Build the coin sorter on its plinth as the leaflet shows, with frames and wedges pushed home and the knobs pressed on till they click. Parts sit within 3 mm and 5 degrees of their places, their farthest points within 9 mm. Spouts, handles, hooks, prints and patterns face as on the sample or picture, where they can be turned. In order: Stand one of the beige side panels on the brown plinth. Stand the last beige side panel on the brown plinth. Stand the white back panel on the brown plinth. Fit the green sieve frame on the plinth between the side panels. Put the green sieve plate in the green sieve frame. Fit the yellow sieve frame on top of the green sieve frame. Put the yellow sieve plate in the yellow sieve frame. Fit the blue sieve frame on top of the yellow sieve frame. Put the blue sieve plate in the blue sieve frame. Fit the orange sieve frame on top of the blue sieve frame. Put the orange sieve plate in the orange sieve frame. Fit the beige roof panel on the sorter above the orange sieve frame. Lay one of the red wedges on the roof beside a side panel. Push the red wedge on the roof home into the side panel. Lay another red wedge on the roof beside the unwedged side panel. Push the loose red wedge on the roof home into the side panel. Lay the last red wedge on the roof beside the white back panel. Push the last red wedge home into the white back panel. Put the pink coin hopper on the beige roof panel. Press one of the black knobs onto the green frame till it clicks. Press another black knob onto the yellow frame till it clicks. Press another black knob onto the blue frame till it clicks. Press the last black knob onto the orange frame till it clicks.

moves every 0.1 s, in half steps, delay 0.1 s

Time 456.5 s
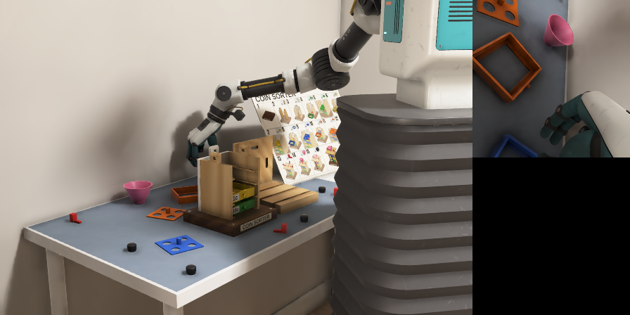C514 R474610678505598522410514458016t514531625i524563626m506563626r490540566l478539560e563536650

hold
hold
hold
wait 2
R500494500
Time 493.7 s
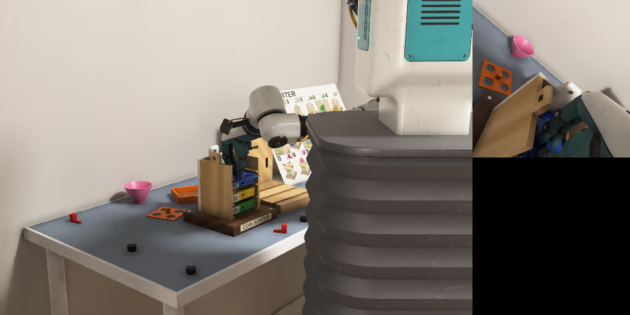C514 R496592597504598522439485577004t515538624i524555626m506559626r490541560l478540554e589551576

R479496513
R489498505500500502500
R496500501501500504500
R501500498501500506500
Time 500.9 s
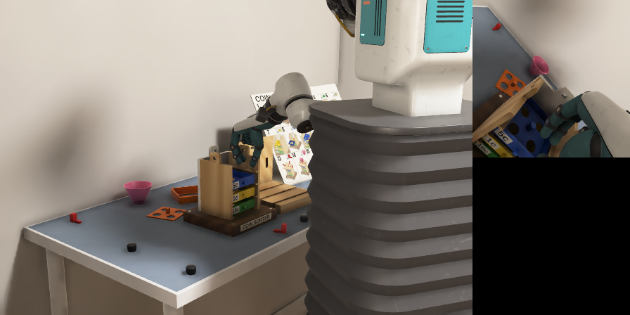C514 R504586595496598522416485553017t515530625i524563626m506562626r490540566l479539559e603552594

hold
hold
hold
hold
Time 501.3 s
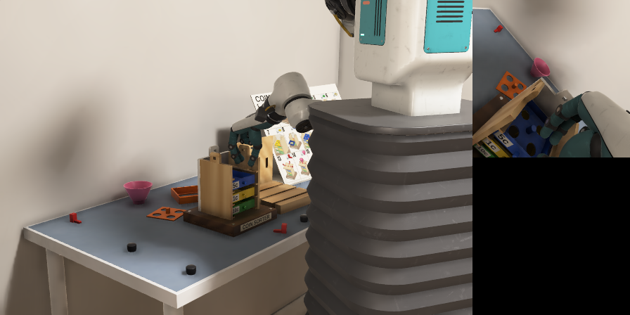C514 R504585594496597522416485552017t515530625i524563626m506562626r490540566l479539559e602552595

R492492502504496501500
R482480500509492504500
R469468499518488506500
R459458502525484508500
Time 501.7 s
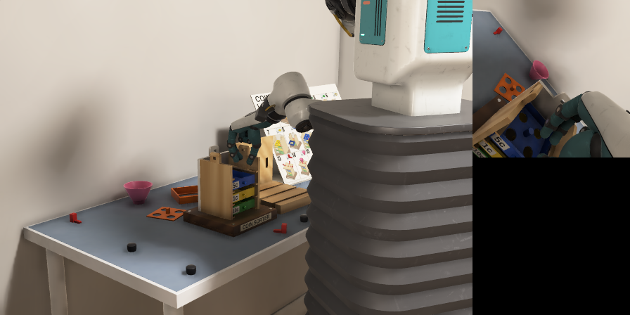C514 R502584596494597524415482549017t515530625i524563626m506562626r490540566l479539559e601552597

R453456503529480508500
R450456506530478503500
R448470506530478495500
R446484507530476489500
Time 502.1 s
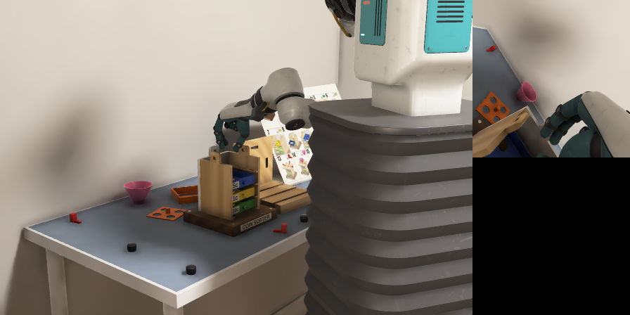C514 R493576597486590540410471533017t515530625i524563626m506562626r490540566l479539559e595555598

R450494506527478483500
R450496508526478479500
R451494510526480479500
R449494512528480479500
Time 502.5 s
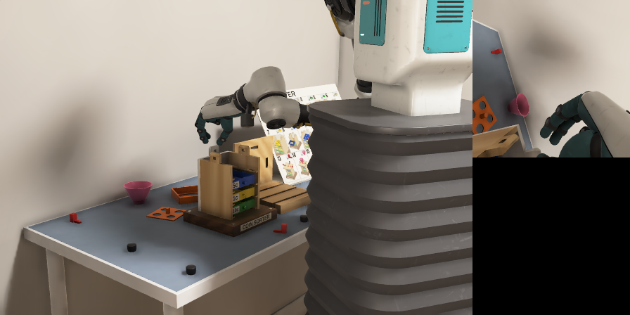C514 R483573600487582555404477513017t515530625i524563626m506562626r490540566l479539559e583559601

R452500514525482475500
R456508515520482473500
R463514515517482469500
R469522516515482468500
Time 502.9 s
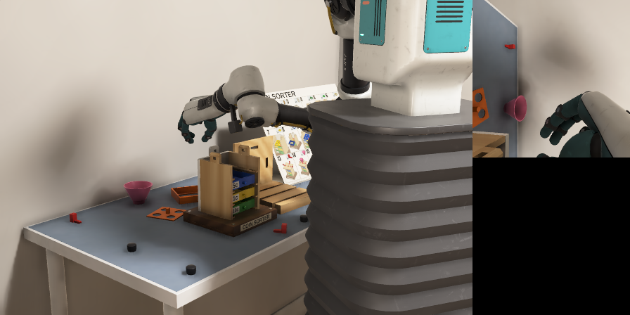C514 R473574604493573567400493497017t515530625i524563626m506562626r490540566l479539559e570560604

R475528516511484467500
R479530515509484467500
R483532516506484466500
R486534518504482464500
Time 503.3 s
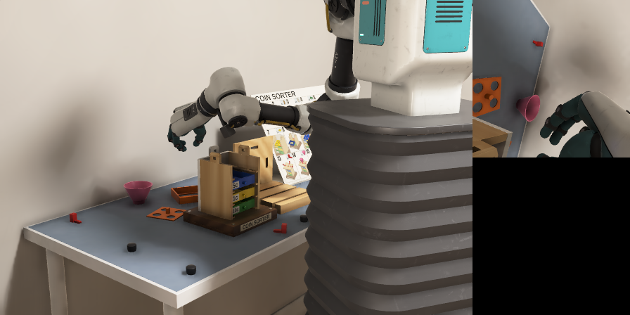C514 R468579608501568573402517485017t515530625i524563626m506562626r490540566l479539559e561559608

R490534519502482467500
R493536520502482467500
R496534519502482467500
R498532519500480467500
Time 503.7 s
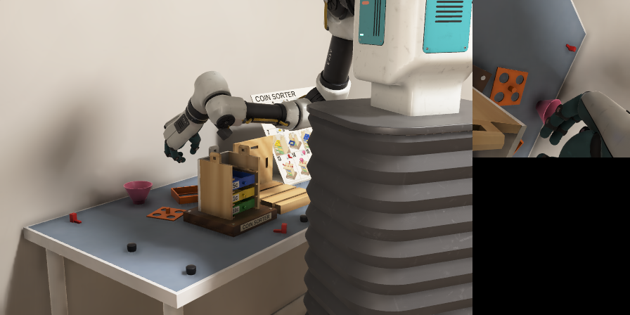C514 R466587613508565576412540475017t515530625i524563626m506562626r490540566l479539559e555556612

R500532518498478467500
R501530520498478467500
R503530522498476467500
R505528521496476468500
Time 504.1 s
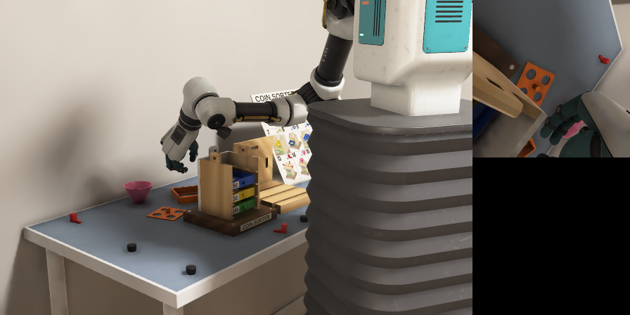C514 R466594617512563577429559462017t515530625i524563626m506562626r490540566l479539559e550554615

R505526521494476468500
R505524521493476471500
R507524521491476471500
R509524520490476474500
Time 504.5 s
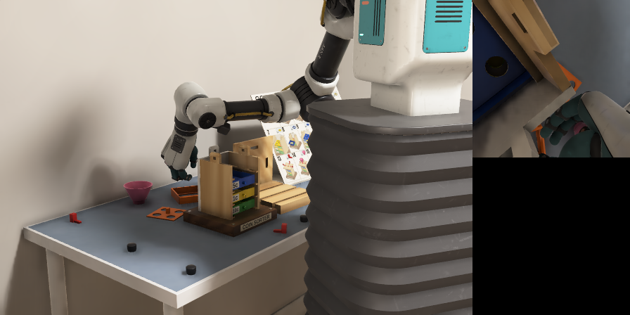C514 R467601623512563577454572448017t515530625i524563626m506562626r490540566l479539559e546549619

R509522520488474474500
R509520520488474474500
R509518520486474475500
R510516518482474478500
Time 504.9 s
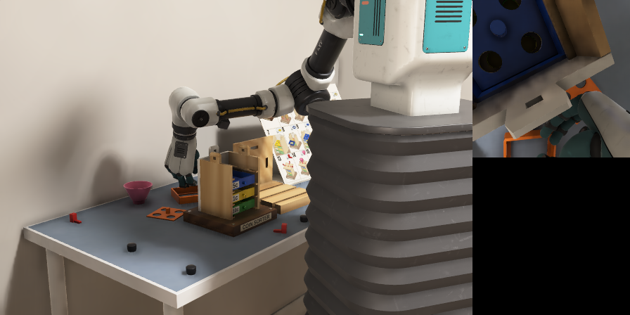C514 R469605627511566574476574437017t515530625i524563626m506562626r490540566l479539559e544547621

R510514518481472480500
R510512518481472480500
R508512517477474483500
R508510515476474485500
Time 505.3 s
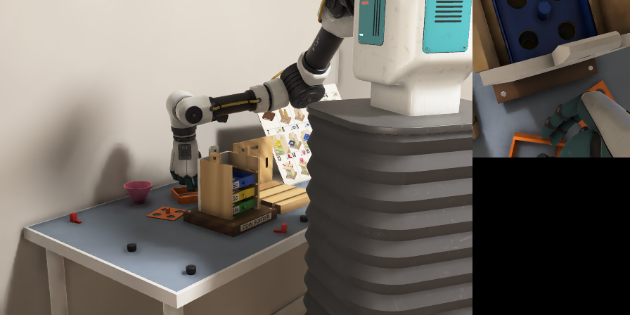C514 R471609631508574567500567426017t515530625i524563626m506562626r490540566l479539559e541543625

R508506515474474488500
R505504511473474490500
R504502509471476492500
R502500508468480493500
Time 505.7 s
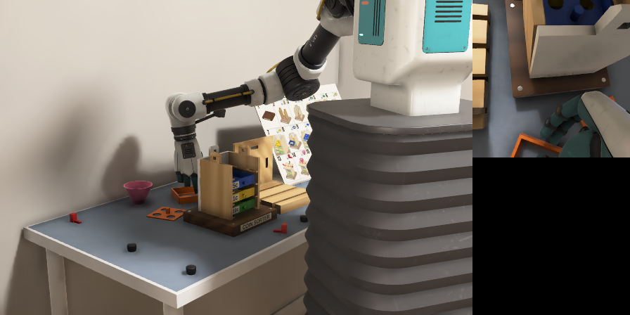C514 R472612634504584554521552417017t515530625i524563626m506562626r490540566l479539559e538538628

R499498506464484496500
R497496503463488501500
R494494499464492505500
R493492498468494506500
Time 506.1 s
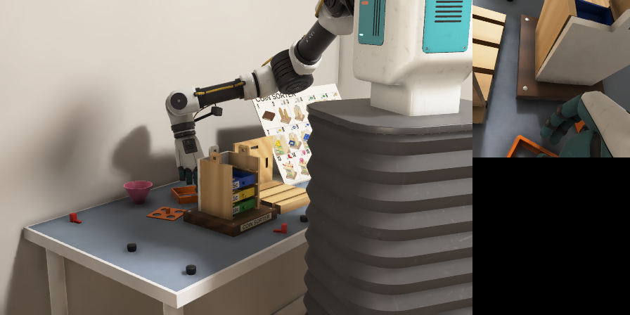C514 R472613634500595532532530410017t515530625i524563626m506562626r490540566l479539559e534534629

R493490498477494506500
R495492497485496506500
R499494496491498504500
hold
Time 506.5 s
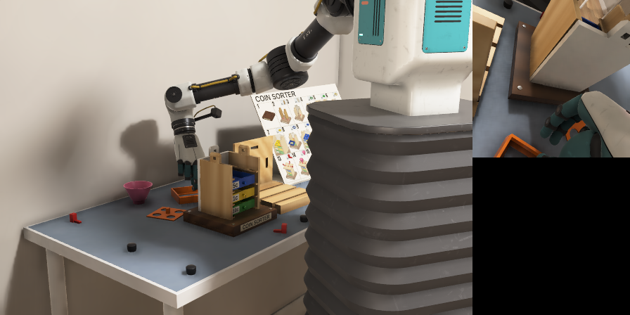C514 R470612634495599515535515408017t515530625i524563626m506562626r490540566l479539559e532532630

hold
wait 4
R503496497
hold
hold
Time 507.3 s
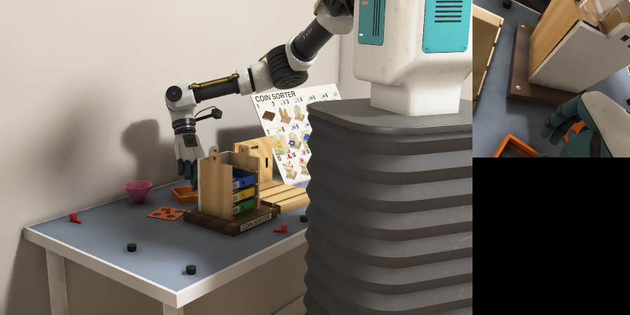C514 R470612633495599513535514407017t515530625i524563626m506562626r490540566l479539559e532532630

hold
R502510500502502500500
R500522500
R500530500
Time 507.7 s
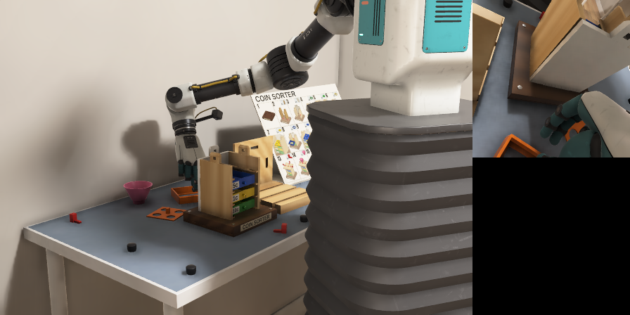C514 R470614634495599513534514407017t515530625i524563626m506562626r490540566l479539559e532532630

R498528500
R499526502
R500522502
R502512500
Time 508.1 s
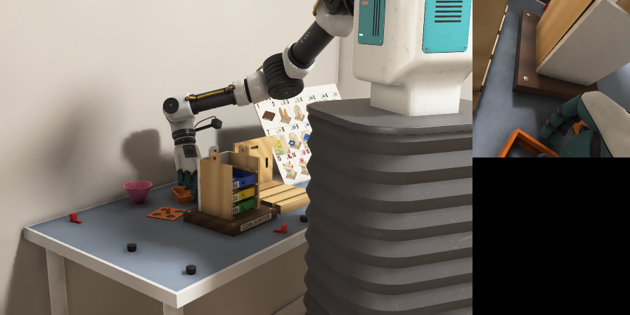C514 R469620634495599513534514407017t515530625i524563626m506562626r490540566l479539559e529537624

hold
hold
Rt500507500i500494500m500494500
hold
Rt500507500i500493500m500494500
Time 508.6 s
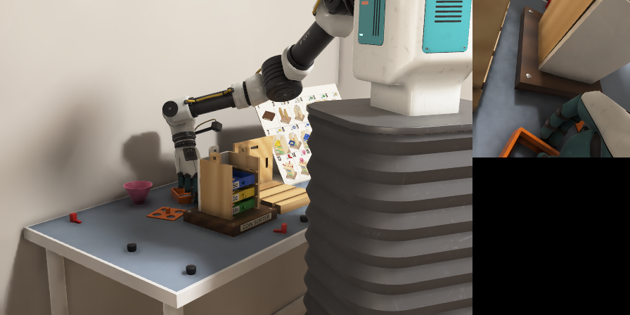C514 R470621634495599513534514407012t515533625i524560626m506560626r490540566l479539559e528539623

Rt500507499i500493499m500494499
Rt500506499i500493499m500494499
Rt500503499i500498499m500498499
Rt501508497i499498498m499498498r500500499l500500499
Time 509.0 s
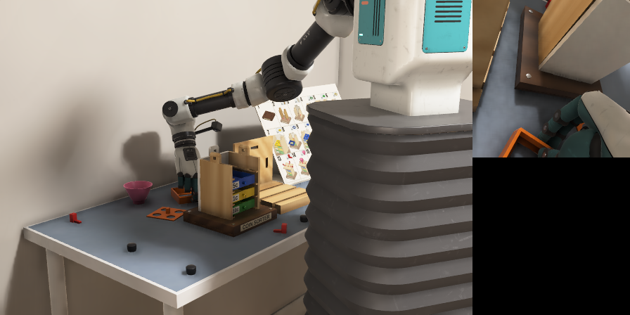C514 R469621634495599513534514407001t515538625i524554626m507554626r490540566l479539559e528539623

Rt501513495i498496498m499496497r500500497l500500497
hold
Rt501511496i499494498r500500497
R501486498i499494498m500495498r500500497l501501498
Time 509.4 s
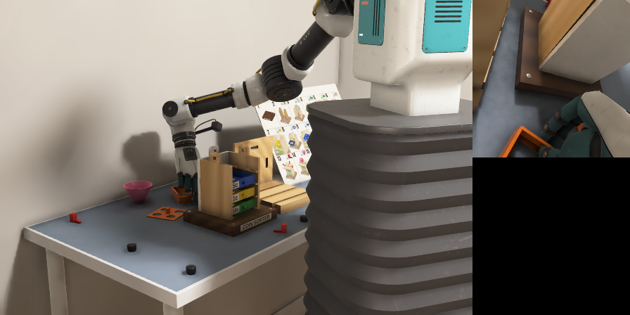C514 R470621634495599513534514407000t515540624i524555625m506555625r490540563l479539557e528539623

R502472500l501501498
R498454492502502500500r500500497l501501498
R495440479r500500497l500500498
R485430456500506498500
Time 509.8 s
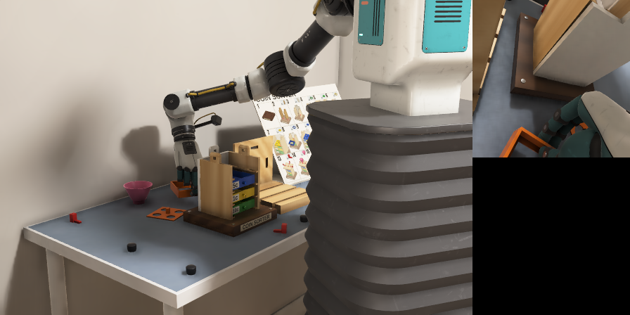C514 R469614633495599514534515407000t515540624i524554625m506555625r490540559l479540554e531534628

R476426436500510498500r500501497l500500498
R468432419500512498500
R464444410500512498500
R460456403500512498500r499501499l500501499
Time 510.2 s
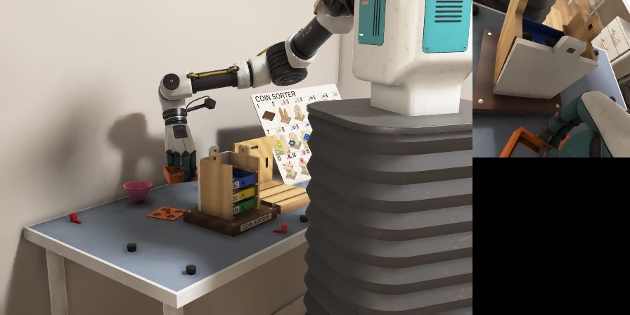C514 R464602621498599514528515405000t515540624i524554625m506555625r491541557l479540552e532530631

R457470399500512498500
R455482398500512500500
R455496398500512500500r500502499l500501499
R457510397500512502500
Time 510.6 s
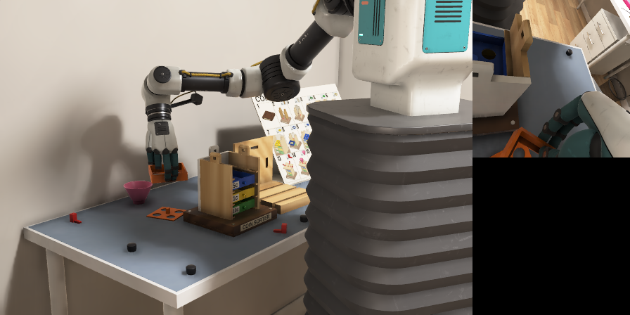C514 R455597600500599514520514403000t515540624i524554625m506555625r490542556l478541552e527538622

R457522397500512502500
R458532401500510502500
R461540405500510502500
R465546414501510504500
